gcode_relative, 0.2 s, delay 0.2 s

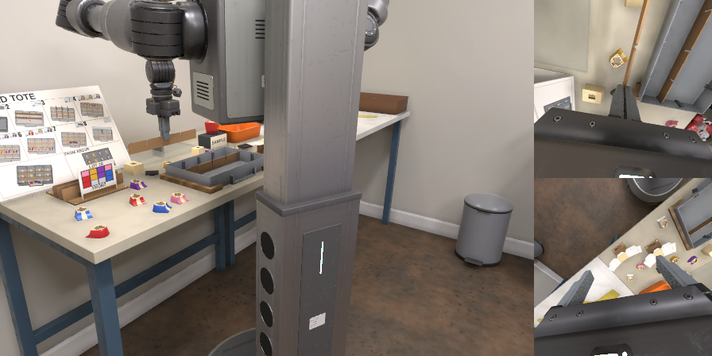R 412 -388 315, 0 0 -100, 0 100 0, 110. L 487 148 119, 0 0 -100, -91 -41 0, 2. Base. Camera -782 494 425, 82 -47 -33, -50 -87 1

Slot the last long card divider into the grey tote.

T2 G91 G1 X-31.3 Y-34.7 Z0.1 A0.2 B-0.1 C0.0 S0.0
